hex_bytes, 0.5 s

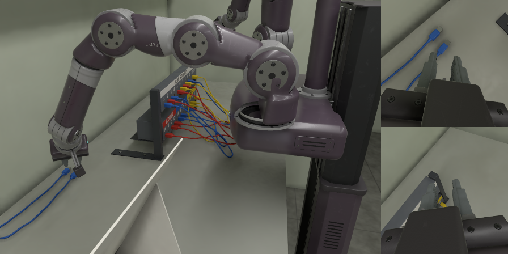R 91 203 1376, -37 53 76, 90 0 44, 28. L -367 473 807, -27 76 59, 92 3 38, 27. Base. Camera 563, 0 41 91, 100 1 0

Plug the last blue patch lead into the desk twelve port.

800802802800800800B4C77B80787A80A7DA803B77800800800
